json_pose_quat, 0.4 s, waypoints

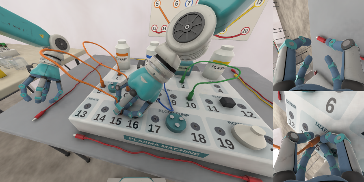R 321 38 850, -11 61 -78, -61 -66 -43, 21, tips 0 -21 123, 13 0 120, 0 13 120, -21 0 123. L 391 349 813, -73 15 -67, 61 59 -53, 44, tips 0 28 123, 29 0 123, 0 -29 123, -29 0 123. Base. Head 0 41. Camera 161 0 1053, 75 0 -66, 0 -100 0
{"right": {"position": [0.321, 0.038, 0.850], "rotation": [0.291, -0.898, 0.290, 0.156], "gripper": 0.021, "thumb": [0.000, -0.021, 0.123], "index": [0.013, 0.000, 0.120], "middle": [0.000, 0.013, 0.120], "ring": [-0.021, 0.000, 0.123]}, "left": {"position": [0.391, 0.349, 0.813], "rotation": [0.391, -0.438, -0.801, 0.118], "gripper": 0.044, "thumb": [0.000, 0.028, 0.123], "index": [0.029, 0.000, 0.123], "middle": [0.000, -0.029, 0.123], "ring": [-0.029, 0.000, 0.123]}, "base": [0.000, 0.000, 0.000], "head": [0.001, 0.716]}

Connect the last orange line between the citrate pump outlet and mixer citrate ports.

{"right": {"position": [0.321, 0.036, 0.854], "rotation": [0.289, -0.899, 0.290, 0.156], "gripper": 0.035, "thumb": [0.000, -0.022, 0.124], "index": [0.028, 0.000, 0.124], "middle": [0.000, 0.027, 0.124], "ring": [-0.022, 0.000, 0.123]}, "left": {"position": [0.387, 0.351, 0.811], "rotation": [0.391, -0.441, -0.799, 0.117], "gripper": 0.034, "thumb": [0.000, 0.023, 0.123], "index": [0.024, 0.000, 0.123], "middle": [0.000, -0.024, 0.123], "ring": [-0.024, 0.000, 0.123]}, "base": [0.000, 0.000, 0.001]}
